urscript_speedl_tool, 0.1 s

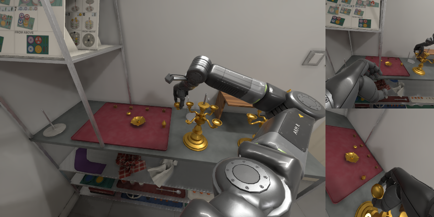R 82 314 511, 1 100 0, -30 0 95, 25, tips 15 19 124, 15 73 125, 7 45 63, -11 43 56, -22 42 51. L -404 221 118, 65 71 26, 17 19 -97, 40, tips 15 -20 124, 21 -74 125, 4 -74 125, -12 -75 122, -27 -77 109. Base. Head -47 33. Camera 586, 1 56 83, 100 -1 0

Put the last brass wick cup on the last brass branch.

speedl(in_tool([-0.093, -0.151, 0.038, -0.01, -0.02, 0.05]), a=5) # right
rq_move(228) # right
set_thumb([0.009, 0.010, -0.008]) # right
set_index([0.000, 0.000, 0.000]) # right
set_middle([0.000, 0.000, 0.011]) # right
set_ring([0.000, 0.000, 0.000]) # right
set_little([0.004, -0.011, 0.015]) # right
speedl(in_tool([0.008, 0.007, 0.001, 0.00, 0.00, 0.00]), a=5) # left
rq_move(150) # left
set_thumb([0.000, 0.000, 0.000]) # left
set_index([0.000, 0.000, 0.000]) # left
set_middle([0.000, 0.000, 0.000]) # left
set_ring([0.000, 0.000, 0.000]) # left
set_little([0.000, 0.000, 0.000]) # left
set_base([0.000, 0.000, 0.00])
set_head([0.00, 0.00])
